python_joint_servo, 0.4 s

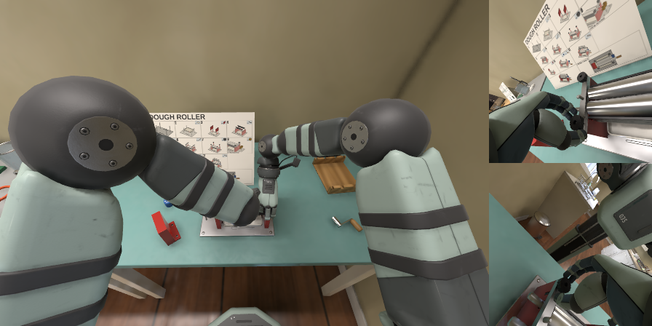R joints 129 -5 14 86 -21 -76 -140, 424 -84 976, 1 1 -100, -99 10 0, 27, tips 13 19 104, 20 59 105, 5 59 105, -8 34 55. L joints 142 -14 45 121 56 -12 70, 424 82 975, 0 0 -100, -72 -69 0, 27, tips 13 -19 104, 20 -59 105, 5 -60 105, -8 -34 55. Torso joints 747. Base. Camera 136 -2 1482, 70 -1 -72, -2 -100 0
right.servo_j([2.249, -0.084, 0.245, 1.507, -0.368, -1.331, -2.448])
right.gripper.move(0.027)
right.move_thumb(0.013, 0.019, 0.104)
right.move_index(0.020, 0.059, 0.105)
right.move_middle(0.005, 0.059, 0.105)
right.move_ring(-0.008, 0.034, 0.055)
left.servo_j([2.486, -0.243, 0.789, 2.111, 0.981, -0.205, 1.219])
left.gripper.move(0.027)
left.move_thumb(0.013, -0.019, 0.104)
left.move_index(0.020, -0.059, 0.105)
left.move_middle(0.005, -0.060, 0.105)
left.move_ring(-0.008, -0.034, 0.055)
torso.move(0.747)
base.move(0.000, 0.000, 0.000)

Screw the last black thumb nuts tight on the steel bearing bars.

right.servo_j([2.251, 0.002, 0.288, 1.549, -0.317, -1.257, -2.313])
right.gripper.move(0.017)
right.move_thumb(0.013, 0.024, 0.104)
right.move_index(0.020, 0.056, 0.106)
right.move_middle(0.005, 0.053, 0.105)
right.move_ring(-0.008, 0.034, 0.054)
left.servo_j([2.509, -0.199, 0.776, 2.194, 0.923, -0.060, 1.082])
left.gripper.move(0.016)
left.move_thumb(0.013, -0.026, 0.104)
left.move_index(0.020, -0.054, 0.105)
left.move_middle(0.005, -0.052, 0.105)
